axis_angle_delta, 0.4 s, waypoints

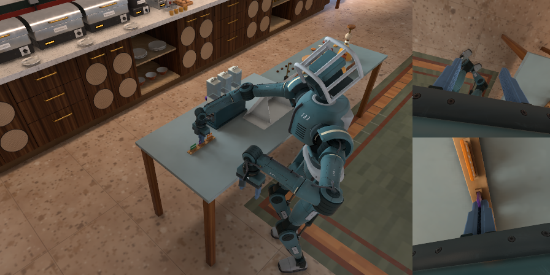R 595 -310 40, 1 -1 -100, -68 74 -1, 3. L 403 336 320, -1 0 -100, 71 -71 -1, 67. Base. Camera 591 1180 1362, -1 -75 -66, -100 4 -2

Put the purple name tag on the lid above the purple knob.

right position: -0.4 -1.0 14.2; gripper: 0.0
base: 0.0 0.0 0.0
